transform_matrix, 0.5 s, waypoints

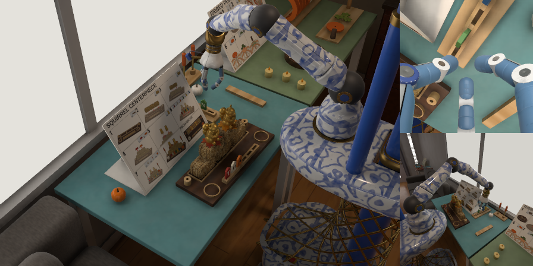R 591 -15 135, -1 22 -98, 3 -97 -22, 21, tips 0 -19 147, 16 10 146, -16 9 146. Base. Camera -211 1245 1320, 40 -60 -70, -83 -55 -1
matrix: 0.999 0.032 -0.008 0.591 0.033 -0.975 0.222 -0.015 -0.001 -0.222 -0.975 0.135; gripper: 0.021; thumb: 0.000 -0.019 0.147; index: 0.016 0.010 0.146; middle: -0.016 0.009 0.146
base: 0.000 0.000 0.000

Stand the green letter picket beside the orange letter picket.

matrix: 1.000 0.002 0.003 0.596 0.001 -0.979 0.205 0.009 0.003 -0.205 -0.979 0.103; thumb: 0.000 -0.018 0.146; middle: -0.016 0.009 0.147
